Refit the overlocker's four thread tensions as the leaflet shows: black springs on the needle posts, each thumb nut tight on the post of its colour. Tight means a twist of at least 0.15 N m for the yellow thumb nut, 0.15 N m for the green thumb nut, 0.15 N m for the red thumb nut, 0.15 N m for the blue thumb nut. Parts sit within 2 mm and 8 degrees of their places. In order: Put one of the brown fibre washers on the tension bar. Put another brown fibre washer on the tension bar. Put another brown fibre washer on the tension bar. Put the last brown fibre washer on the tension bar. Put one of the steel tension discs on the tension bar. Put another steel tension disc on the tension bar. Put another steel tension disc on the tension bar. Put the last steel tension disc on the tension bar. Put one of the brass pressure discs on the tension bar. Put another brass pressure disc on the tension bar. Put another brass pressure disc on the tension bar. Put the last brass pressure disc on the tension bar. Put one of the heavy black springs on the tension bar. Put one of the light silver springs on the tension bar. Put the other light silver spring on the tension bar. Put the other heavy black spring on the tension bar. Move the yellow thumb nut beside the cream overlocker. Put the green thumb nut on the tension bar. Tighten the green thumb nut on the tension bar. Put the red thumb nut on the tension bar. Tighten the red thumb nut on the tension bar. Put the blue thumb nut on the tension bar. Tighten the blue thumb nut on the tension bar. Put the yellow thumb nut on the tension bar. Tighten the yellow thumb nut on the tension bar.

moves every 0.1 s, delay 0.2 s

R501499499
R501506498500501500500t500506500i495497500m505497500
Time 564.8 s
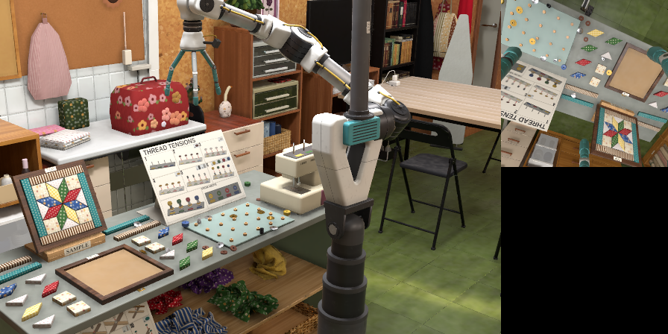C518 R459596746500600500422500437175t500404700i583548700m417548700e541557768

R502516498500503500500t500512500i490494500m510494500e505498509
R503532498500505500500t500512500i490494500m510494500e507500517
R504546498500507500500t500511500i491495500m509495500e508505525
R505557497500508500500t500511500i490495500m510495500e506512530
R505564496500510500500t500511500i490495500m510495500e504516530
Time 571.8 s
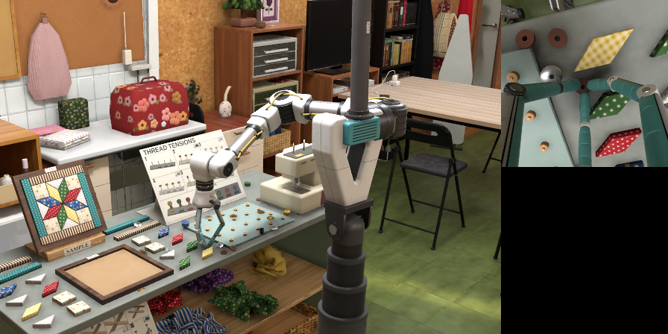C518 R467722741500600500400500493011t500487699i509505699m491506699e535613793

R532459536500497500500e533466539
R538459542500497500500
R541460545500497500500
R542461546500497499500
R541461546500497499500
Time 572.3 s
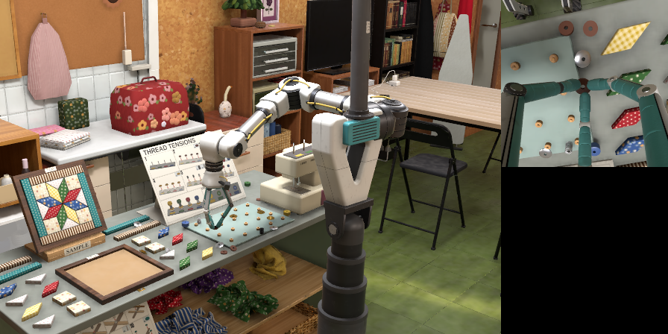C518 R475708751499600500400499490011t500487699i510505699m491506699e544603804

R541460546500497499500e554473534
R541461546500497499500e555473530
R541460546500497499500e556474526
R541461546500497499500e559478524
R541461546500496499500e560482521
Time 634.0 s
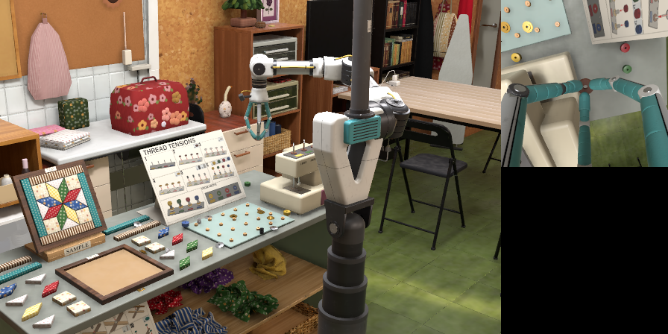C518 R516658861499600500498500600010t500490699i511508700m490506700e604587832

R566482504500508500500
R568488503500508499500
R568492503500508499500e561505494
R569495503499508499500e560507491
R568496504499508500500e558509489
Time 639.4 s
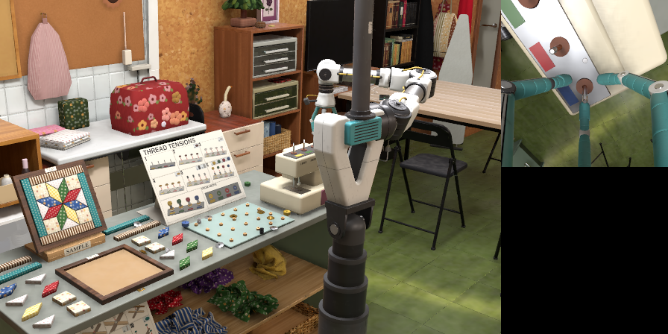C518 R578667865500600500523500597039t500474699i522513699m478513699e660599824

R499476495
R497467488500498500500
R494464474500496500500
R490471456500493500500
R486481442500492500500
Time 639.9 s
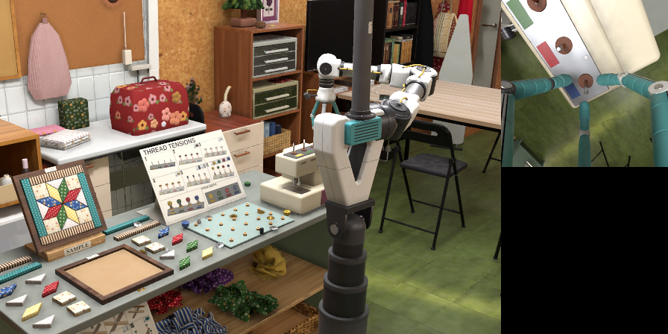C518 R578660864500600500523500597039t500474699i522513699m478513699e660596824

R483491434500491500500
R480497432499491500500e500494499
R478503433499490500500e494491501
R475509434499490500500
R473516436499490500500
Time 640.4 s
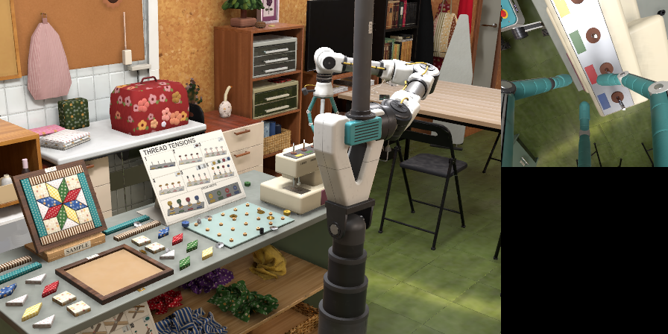C518 R572653843500600501512499599039t500474699i522513699m478513699e661593823

R471522439499490500500
R469527443499490500500
R468533447499490500500
R467537451499490501500e460499513
R466542455499490501500e456504514
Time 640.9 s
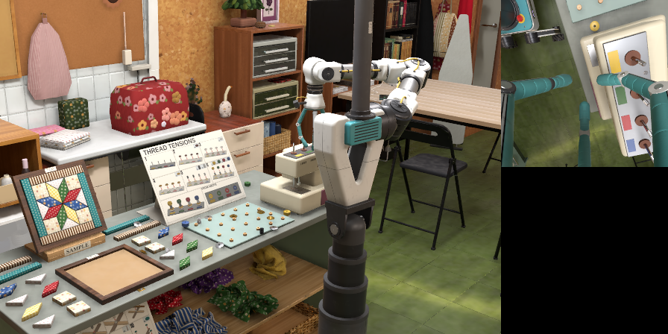C518 R561660818500600501498499600039t500474699i522513699m478513699e651589826

R465545459500490501500
R465547462500491501500
R464549464500491501500
R465549464499491501500
R464549464499490501500
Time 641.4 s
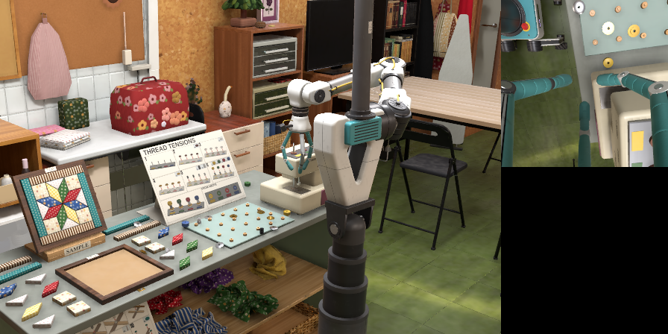C518 R546679798501600501483500598039t500474699i522513699m478513699e625592834

R465549465500490501500e444526503
R465549466500490501500e443527499
R470547470500491501500
R478543477500492501500
R486537485
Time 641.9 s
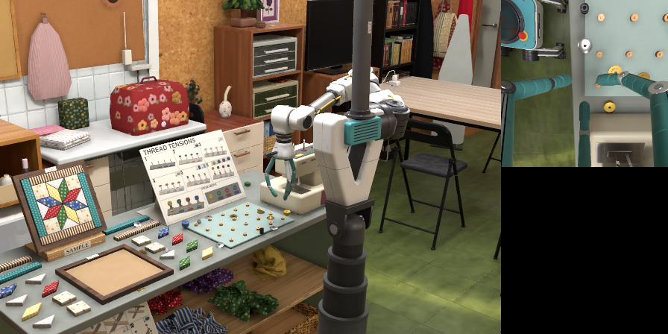C518 R531700785501600500469500595039t500474699i522513699m478513699e600603834

R494529492500497501500
R497520496
hold
hold
R500500499
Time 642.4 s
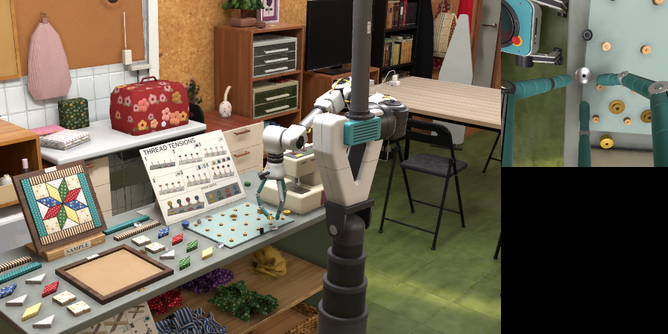C518 R526713780500600500463500593039t500474699i522513699m478513699e594610834

hold
hold
hold
hold
hold
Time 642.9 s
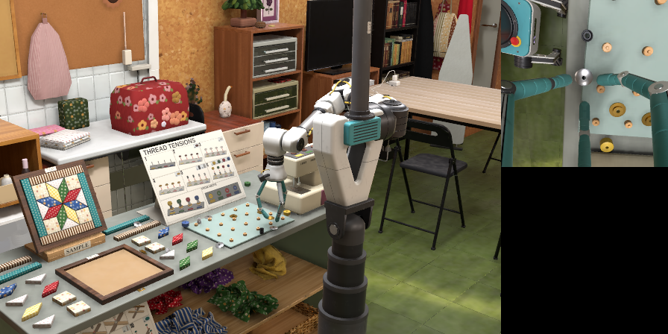C518 R526714780500600500463500593039t500474699i522513699m478513699e594611834

R500500498
hold
hold
R500499499
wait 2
R499506498
R499514497
R499518497
R499517498
R500513498e498507499
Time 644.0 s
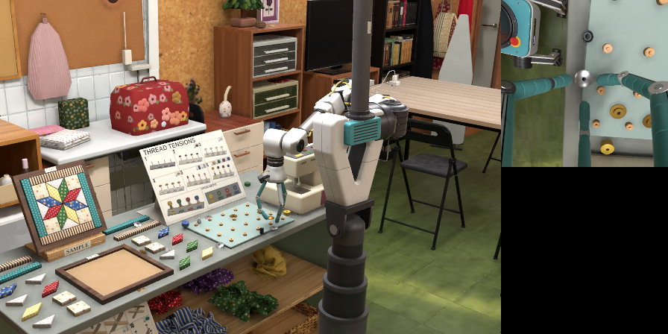C518 R526717779500600500463500593039t500474699i522513699m478513699e593614834

R500511498
R500508499
R500506499
R500504499
hold
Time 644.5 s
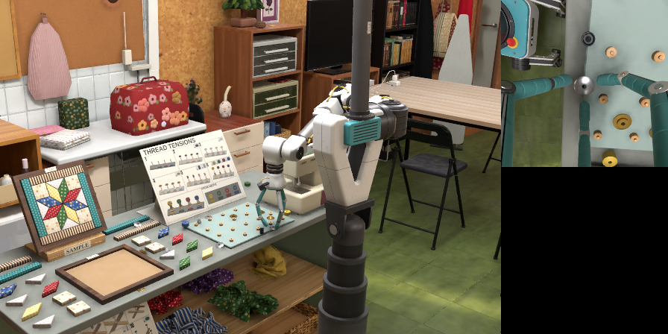C518 R526722779500600500463500593039t500474699i522513699m478513699e592617833

hold
Rt500503500i498499500m502499500
Rt500505500i496498500m504498500
Rt500505500
Rt500505500i496498500
Rt500505500i496498500m504498500
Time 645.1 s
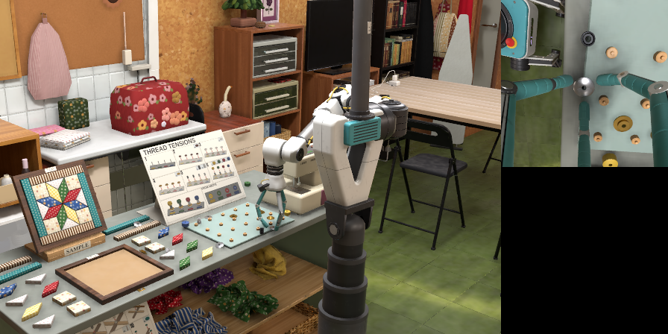C518 R526723779500600500463500593035t500478699i521512699m478512699e592617833

R500500498t500505500i496498500
Rt500505500i496497500m504498500
Rt500505500i496497500m505498500
Rt500499500i500499500
Rt500502499i498498499m502499499
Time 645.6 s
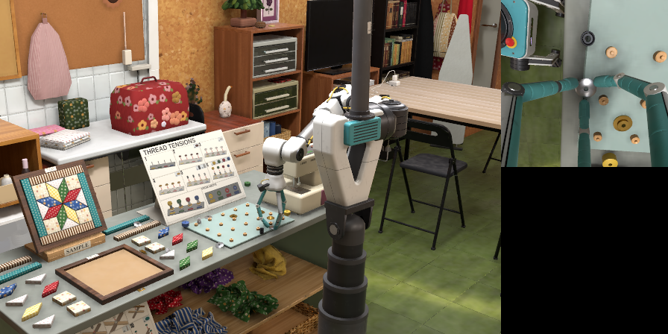C518 R526723779500600500463500593025t500485700i517510700m482510699e592617833

Rt500506498i492495498m506496498
Rt500508498i490494497m509495497
hold
Rt500506498i492494497
Rt500505498i492495497m509496497
Rt500506498i490494497m510495497
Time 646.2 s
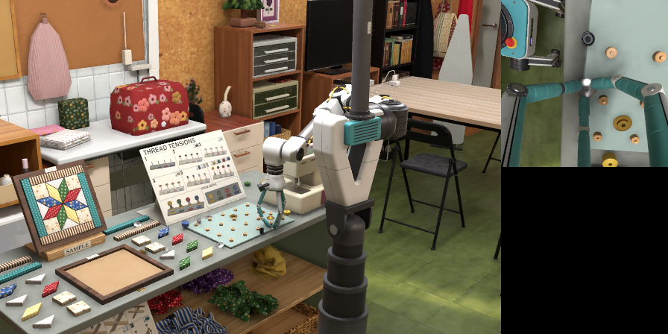C518 R526722779500600500463500593017t500490698i514508699m485508699e592617833

Rt500507497i489493496m512494496
Rt500508498i488492496
hold
R500499498
R500495499
R500488499
R501479500
R502468504500498500500
R505456511500495500500
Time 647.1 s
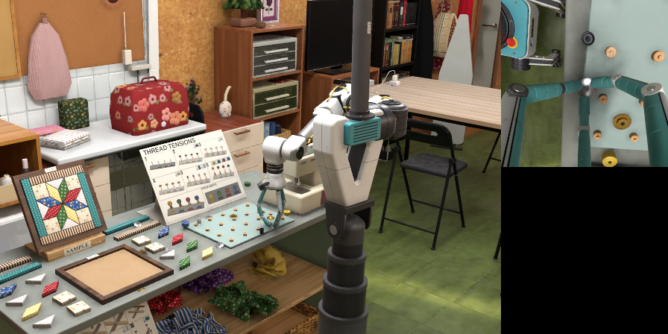C518 R526720779500600500463500593016t500490699i514508699m486508698e593615833

R508446520500493499500e528460504
R511440527500491499500e535456503
R512438531500490499500e541457502
R513438533500490500500
R514437533501490500500
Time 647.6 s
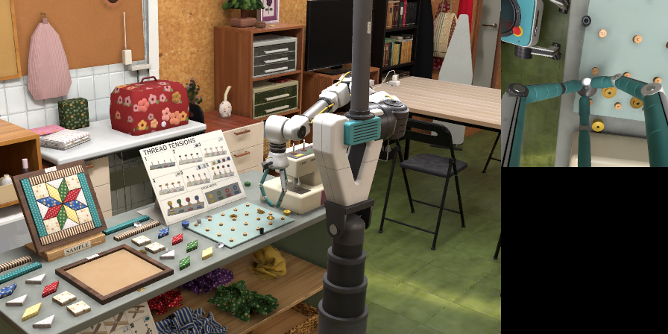C518 R529699788500600500455500589016t500490699i515508699m486508698e604600835

R514437533501490499500
R514438534501490499500e540472494
R514439536500490499500e537474492
R515441539500490499500
R516443541500490499500
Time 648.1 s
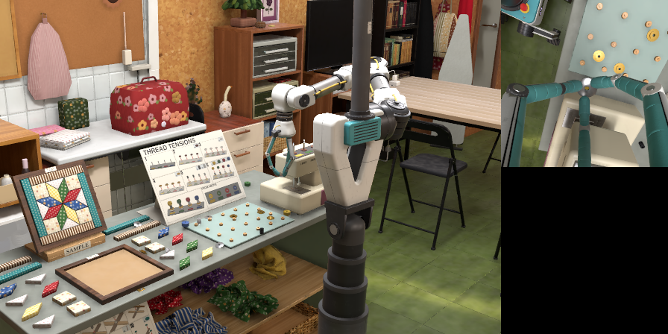C518 R535674803499600500442499582016t500490699i514508699m486508698e621588833

R517448544500490499500
R518453548500490499500
R519463547500491499500
R517475543501493500500
R513488532501495500500
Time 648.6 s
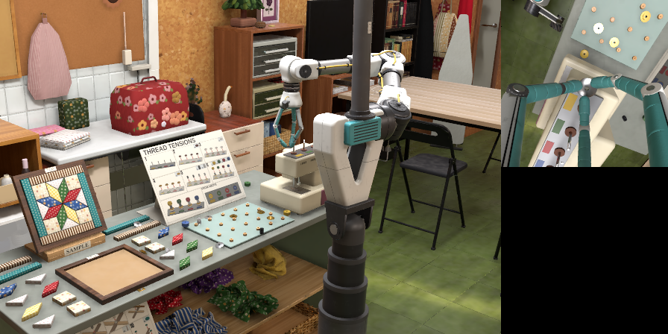C518 R542653821500600499431500573016t500490699i514508699m486508698e633584830

R508499521501496500500
R504504511e505504500
R502504504501499499500e503502500
Re502498499
hold
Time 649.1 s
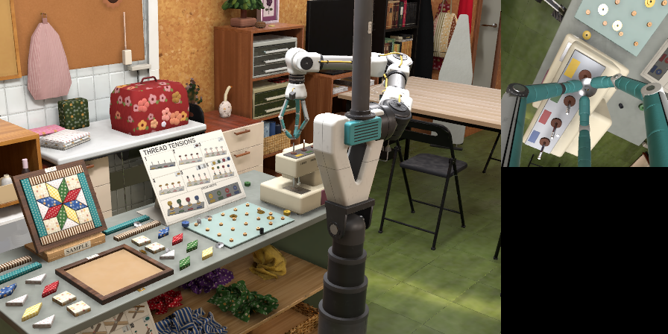C518 R546652831500600500427500569016t500490699i514508699m486508698e637585830

hold
hold
R499501498
R500504498
R500506498
R500506498
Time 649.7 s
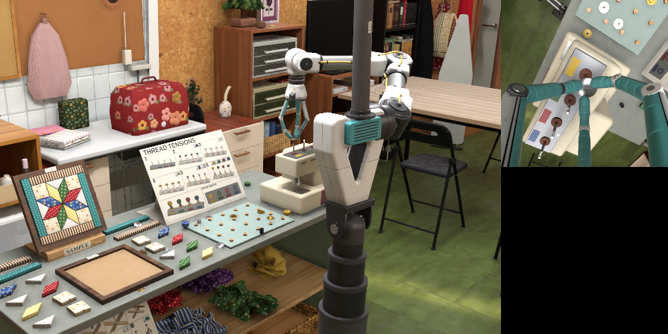C518 R546652831500600500427500569016t500490699i514508699m486508698e637585830

R500506498
R500506498
R500506498
R500505499
R500505499
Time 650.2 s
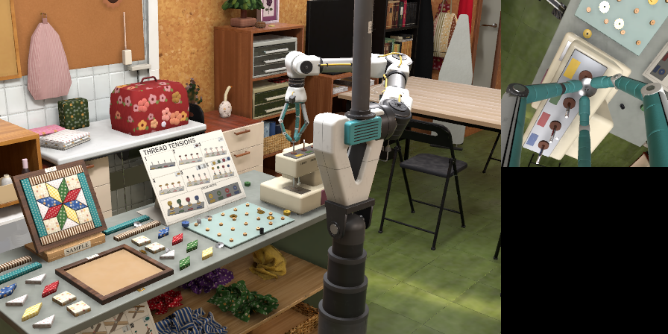C518 R546655831500600500428500569016t500490699i514508699m486508698e637586830

R500506499
R500506498
R500506498
R500505498
R500505499
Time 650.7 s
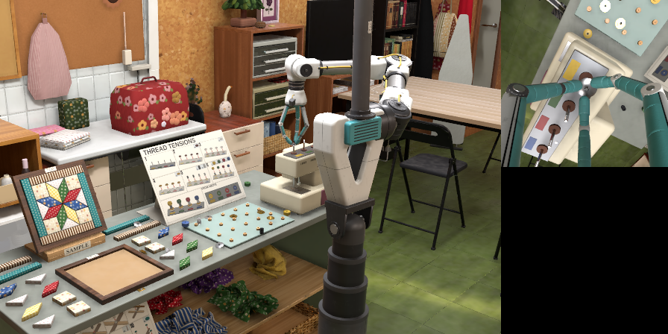C518 R546658831500600500427500569016t500490699i514508699m486508698e638587830

hold
hold
hold
R500502499
R500501499
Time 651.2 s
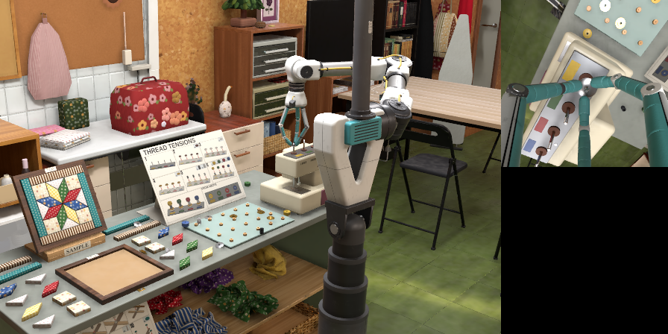C518 R546659831500600501428500569016t500490699i515507699m486508698e638588830

hold
R500500500
hold
R499500500
R498499498
hold
R499499497
hold
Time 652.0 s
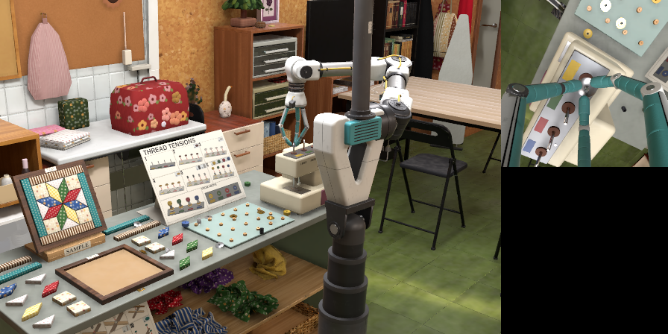C518 R546659831500600500427500569016t500489699i515507699m486508698e637588830

R500499497
R501499497
R501499498
R501498499
R500499499
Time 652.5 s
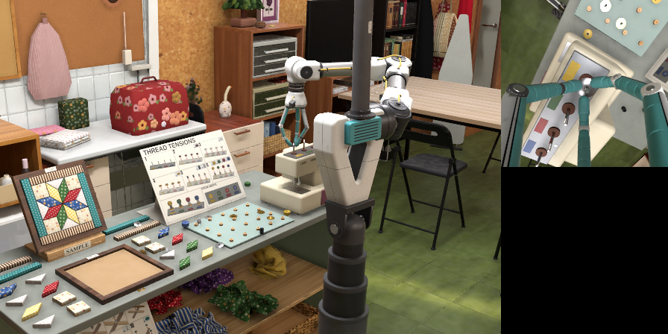C518 R546659831500600500428500569016t500490699i514508699m486508698e638588830

hold
R499501499
hold
hold
hold
R500499498
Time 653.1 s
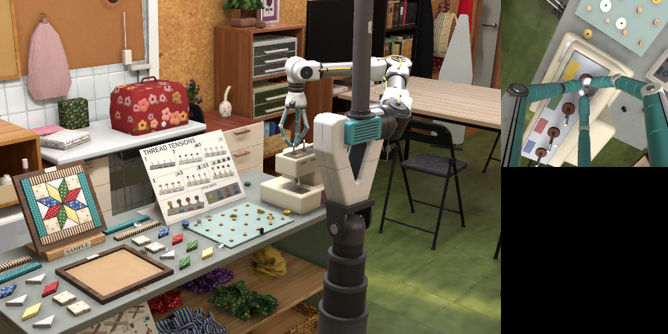C518 R546660831500600500427500569016t500490699i514507699m486508698e638588831

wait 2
R500505498
R500511499
R500514499
R499513499
R499509498
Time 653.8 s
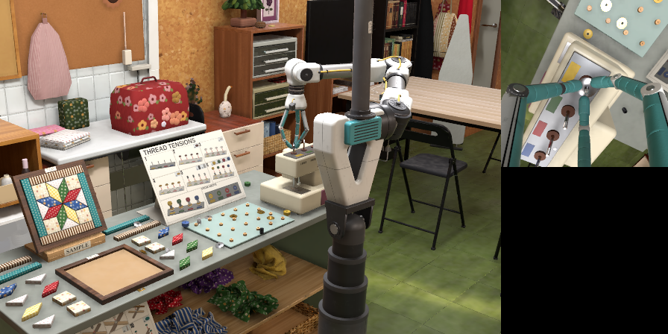C518 R546662831500600500428500569016t500490699i515507699m486508698e638589831

R499507498
hold
R500501498
hold
hold
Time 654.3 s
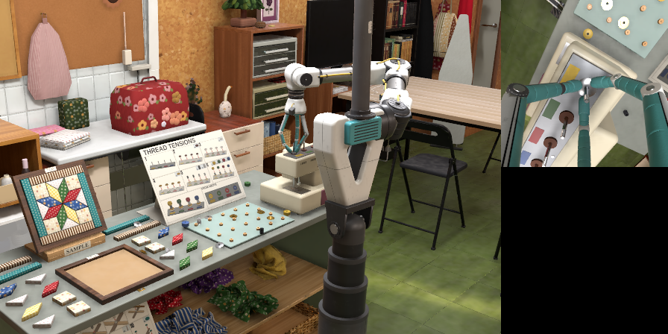C518 R546666831500600500428500569016t500490699i514507699m485508698e637591831

Rt500506497i489494495m510495496
Rt500498499i496499498m503499499
Rt500488501i504503500m495503501
Rt500485501i507506501m493505501
Ri509506501m492506501
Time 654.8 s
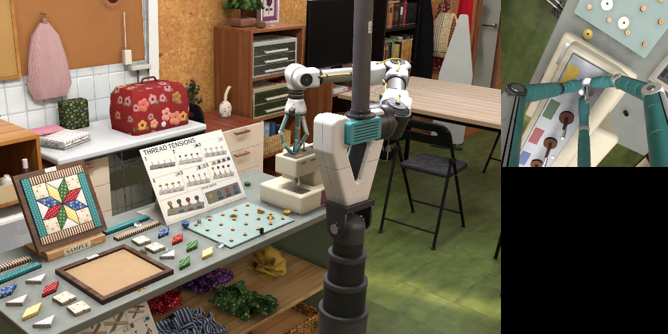C518 R546666831500600500427500569017t500489698i514507698m485507698e638591831

Rm496503500
Ri502501500
hold
R500497499
R500494499
R500489499
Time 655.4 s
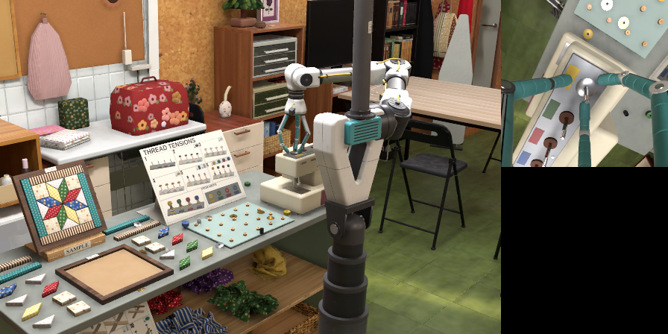C518 R546666831500600500427500569039t500474699i522513699m478513699e638591831

R499483498
R496477497
R491472495e494486498
R480481491e483486500
R464499486
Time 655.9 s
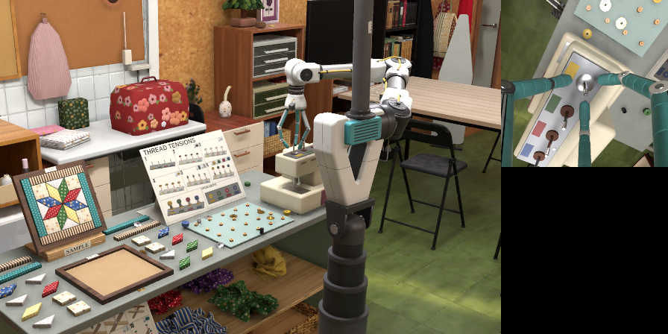C518 R546661831500600500427500569039t500474699i522513699m478513699e637589831

R451519481
R443531479
R441535478
R442536478e444511503
R443536478e443513500
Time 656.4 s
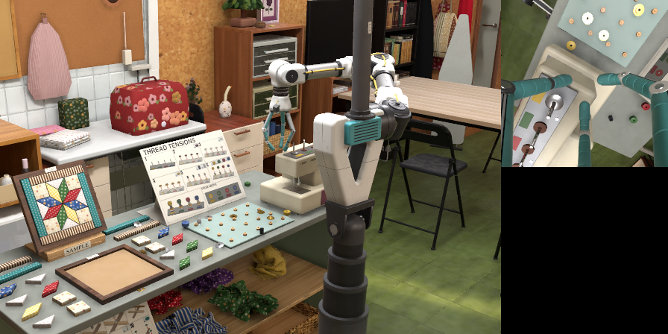C518 R529664825501600500428501569039t500474699i522513699m478513699e622586832

R443536478e442515497
R443537477500500501500
R443537478
R443537478e443521488
R443536478e442522484
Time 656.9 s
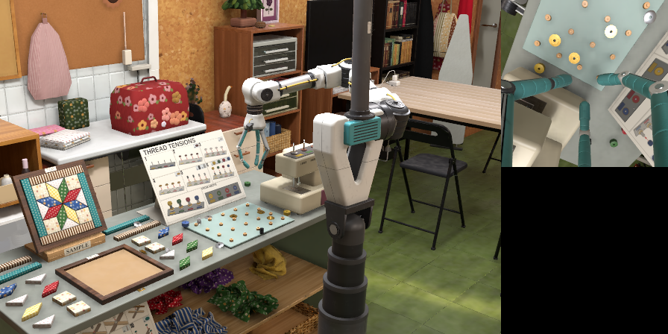C518 R506679817501600500428501569039t500474699i522513699m478513699e597591832

R442536478e444524481
R442537478e444526477
R443538478
R444537479
R451536481
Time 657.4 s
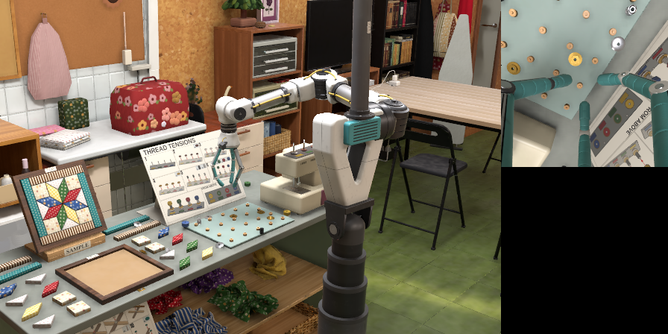C518 R480696807501600499428501569039t500474699i522513699m478513699e567603823

R462536485
R476533490
R487528494
R495519497e493511494
hold
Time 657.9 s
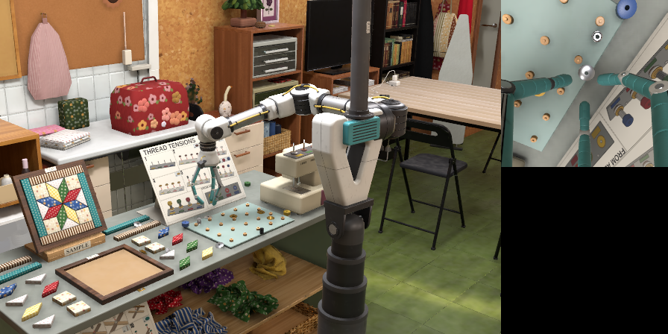C518 R465710802501600500428501569039t500474699i522513699m478513699e554613814

R500504499
hold
hold
hold
R501507498
R501514497
